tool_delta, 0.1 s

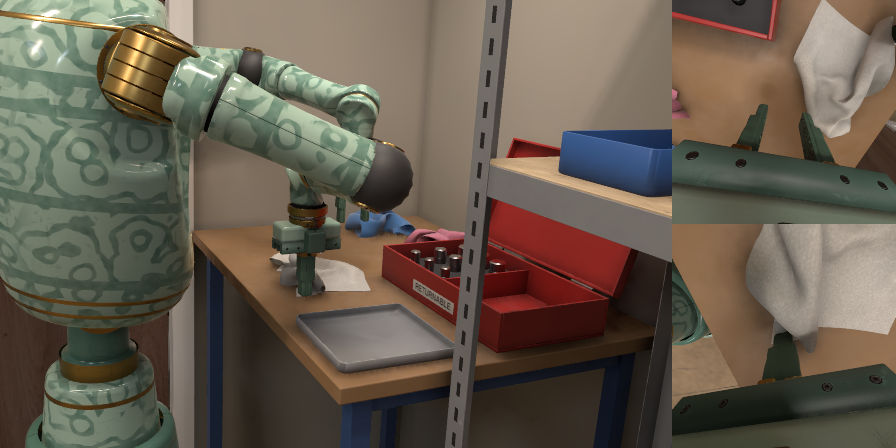R -35 435 1223, 0 100 0, 90 0 44, 0. L 49 342 1398, 0 100 0, -92 0 -39, 40. Base. Camera 449, 1 25 97, 100 -5 0

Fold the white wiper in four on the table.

R496487501500500500500 L500500500 B500500500
